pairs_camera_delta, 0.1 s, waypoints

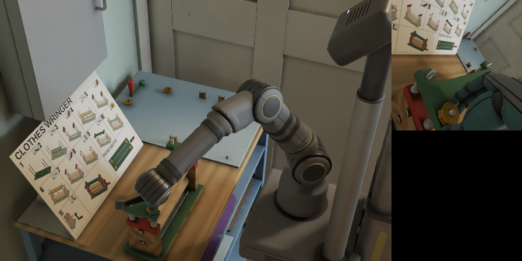R -105 192 1413, 1 75 66, -4 -66 75, 24, tips 7 20 104, 17 58 106, 3 54 105. Base. Camera 1249, -1 -76 -65

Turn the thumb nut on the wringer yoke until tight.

position x=+8 y=-49 z=+5 rotation rx=-0.1 ry=+0.0 rz=+0.1 grip=+17 thumb thumb_x=+5 thumb_y=-10 thumb_z=-1 index index_x=+0 index_y=+9 index_z=-1 middle middle_x=+0 middle_y=+12 middle_z=+0 | base forward=+0 left=+1 turn_left=+0.0
